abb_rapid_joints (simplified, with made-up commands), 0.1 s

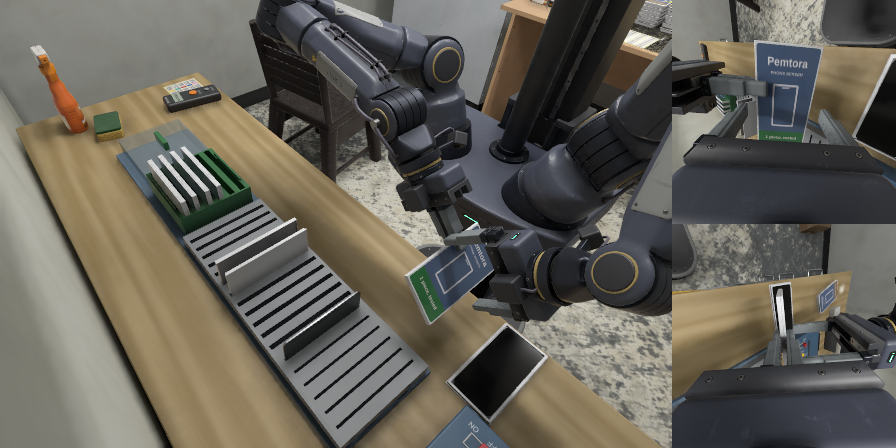R joints 17 60 67 116 -68 34 87, 357 127 967, 0 71 -71, 1 71 71, 6. L joints -15 24 -41 114 43 66 -49, 386 176 962, 0 -71 -70, 1 70 -71, 103. Torso joints 507. Base. Camera 777 316 1449, -45 -52 -73, -77 64 2
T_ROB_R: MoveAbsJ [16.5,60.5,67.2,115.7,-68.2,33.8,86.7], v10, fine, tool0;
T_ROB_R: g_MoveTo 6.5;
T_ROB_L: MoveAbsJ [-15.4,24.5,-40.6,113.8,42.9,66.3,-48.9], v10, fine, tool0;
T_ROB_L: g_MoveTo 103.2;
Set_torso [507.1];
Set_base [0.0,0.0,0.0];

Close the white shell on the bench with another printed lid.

T_ROB_R: g_MoveTo 0.0;
T_ROB_L: MoveAbsJ [-14.7,26.0,-39.3,115.1,45.1,65.0,-50.8], v100, fine, tool0;
Set_base [0.0,-0.1,0.0];
